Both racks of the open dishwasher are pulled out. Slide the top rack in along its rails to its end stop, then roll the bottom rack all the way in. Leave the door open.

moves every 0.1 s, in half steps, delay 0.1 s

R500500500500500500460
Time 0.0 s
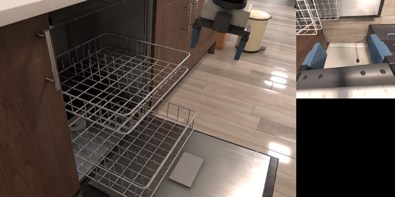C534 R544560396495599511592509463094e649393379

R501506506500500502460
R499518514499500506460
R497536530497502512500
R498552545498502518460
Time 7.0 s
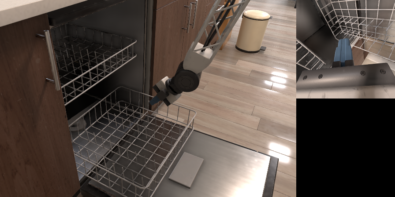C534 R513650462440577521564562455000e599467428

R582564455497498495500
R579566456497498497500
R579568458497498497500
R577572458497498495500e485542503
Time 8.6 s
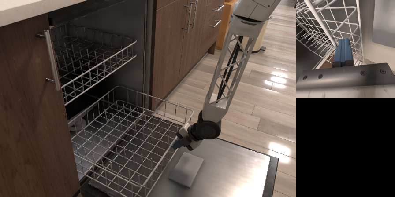C534 R535696450442580517567558453000e591501430

R412498548505502505500
R402498554505500505500
R402498554503500505500
R400498554503502505500
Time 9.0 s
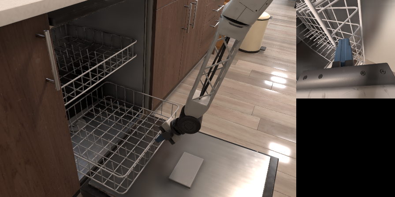C534 R516696461440578519564561454000e589507432

R400500554505502507500
R400500554505502507500
R402500554505502505500
R400498554505502505500
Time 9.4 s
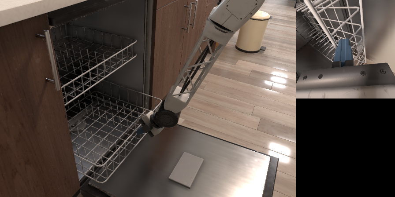C534 R494696472437574522561565455000e586515434

R402498554505500505500
R406500553505500505500
R413500548503502505500
R433500536503502505500
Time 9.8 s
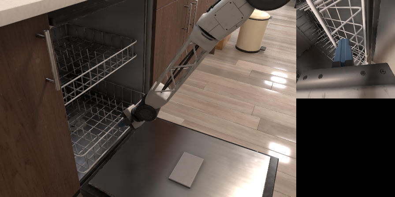C534 R473696484435572525559569457000e584527436

R454500525
R472500516502500502500
R483498511
R490500508
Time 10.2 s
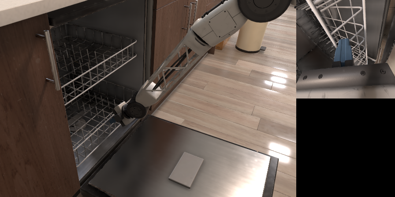C534 R464696489434570526557570458000e583535437

R490500506
R493500505
R493500503
hold
hold
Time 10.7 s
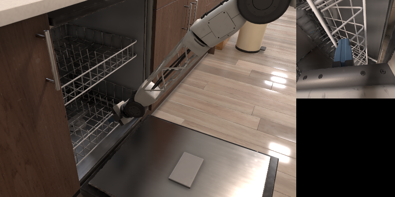C534 R463696490434570526557570458000e583536437

R498500500
R507500495
R526498485
R546494475498500498540e498456498
R561482466497500497540
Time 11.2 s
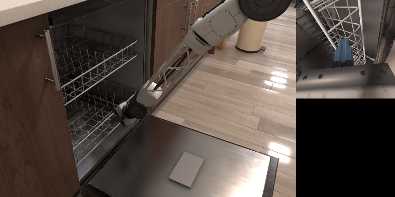C534 R467695488434570526557570458000e583535437

R575476459497500497540
R579470456497498495540
R579466456497498495540
R575464459497498495540
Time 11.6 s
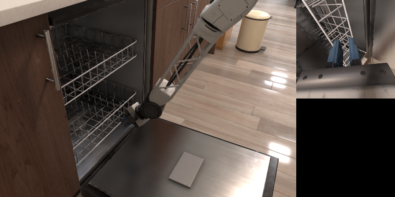C534 R482689479435572524559568456023e584519436

R568464462497500495540
R549470472497500497540
R533480483498500498535
R516492491
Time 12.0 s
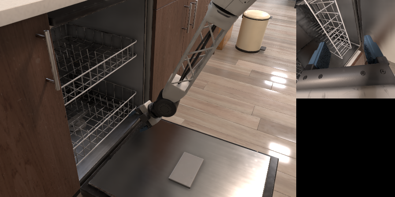C534 R495682472437574523561566455081e587505434

hold
R500500498
hold
hold
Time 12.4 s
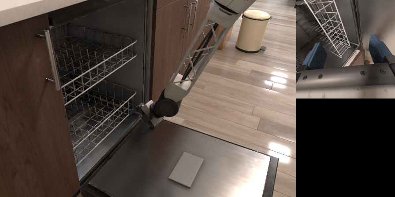C534 R496682471437575523561565455094e588503433

hold
hold
hold
hold
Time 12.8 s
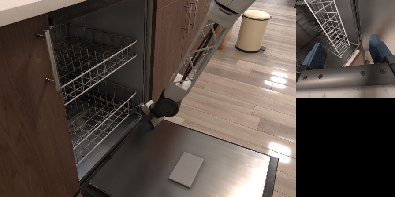C534 R496682471437575523561565455094e588503433

hold
hold
hold
hold
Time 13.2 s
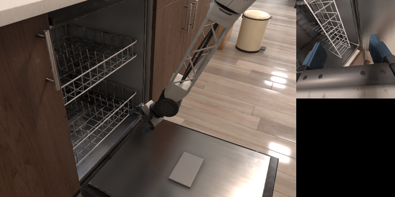C534 R496682471437575523561565455094e588503433

done
